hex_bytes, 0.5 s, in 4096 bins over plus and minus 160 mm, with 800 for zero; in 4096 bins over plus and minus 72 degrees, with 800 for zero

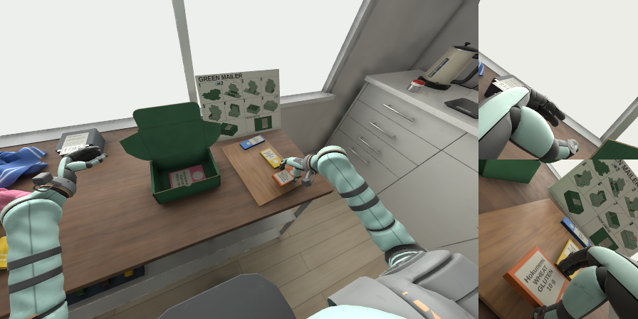R 226 501 369, 0 100 0, -50 0 87, 52, tips 13 8 104, 18 72 105, 3 73 105. L -406 384 338, 57 14 81, 82 0 -57, 30, tips 13 -18 104, 17 -61 105, 3 -61 105. Base. Head -22 39. Camera 1314, 5 75 66, 100 -7 0

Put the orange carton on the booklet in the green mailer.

CA4A525F77F78035C589C8008008008008008008008008007FE7FD8048008008009F9800800800800800800800800800800800800800800
